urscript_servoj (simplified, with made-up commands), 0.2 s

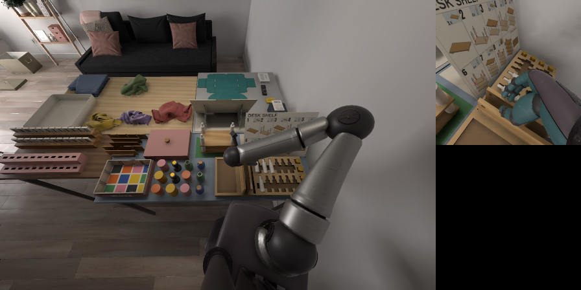R joints 8 63 64 127 77 -87 2, 400 182 172, 26 21 -94, 54 -84 -4, 14, tips 15 32 124, 23 61 125, 6 61 125, -9 40 65, -21 38 59. Torso joints 796. Camera 6 181 868, 49 20 -84, 38 -92 0
servoj([0.1340, 1.0927, 1.1207, 2.2194, 1.3394, -1.5226, 0.0423])
rq_move(217)
set_thumb([0.015, 0.032, 0.124])
set_index([0.023, 0.061, 0.125])
set_middle([0.006, 0.061, 0.125])
set_ring([-0.009, 0.040, 0.065])
set_little([-0.021, 0.038, 0.059])
set_torso([0.796])

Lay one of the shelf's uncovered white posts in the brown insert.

servoj([0.0978, 1.1021, 1.0647, 2.2339, 1.1037, -1.4980, 0.1809])
rq_move(216)
set_middle([0.006, 0.062, 0.125])
set_ring([-0.009, 0.040, 0.066])
set_little([-0.021, 0.039, 0.059])
